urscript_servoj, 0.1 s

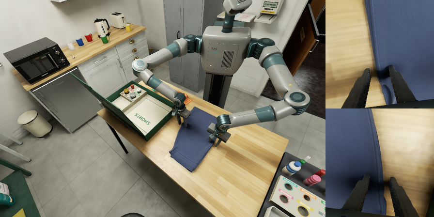R joints 89 40 -117 118 -106 61 -79, 511 -174 17, 4 9 -100, -34 -94 -10, 44. L joints 82 24 -104 94 -94 69 -130, 598 68 18, -4 -10 -99, -34 -94 11, 42. Torso joints 743. Base. Camera 1175 34 978, -59 -32 -74, -36 92 -11
servoj([1.5591, 0.6992, -2.0376, 2.0551, -1.8442, 1.0630, -1.3703]) # right
rq_move(168) # right
servoj([1.4394, 0.4271, -1.8133, 1.6331, -1.6431, 1.2030, -2.2706]) # left
rq_move(172) # left
set_torso([0.743])
set_base([0.000, 0.000, 0.0000])

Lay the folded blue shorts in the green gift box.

servoj([1.5513, 0.6972, -2.0391, 2.0489, -1.8529, 1.0591, -1.3700]) # right
servoj([1.4322, 0.4245, -1.8157, 1.6259, -1.6495, 1.1968, -2.2726]) # left
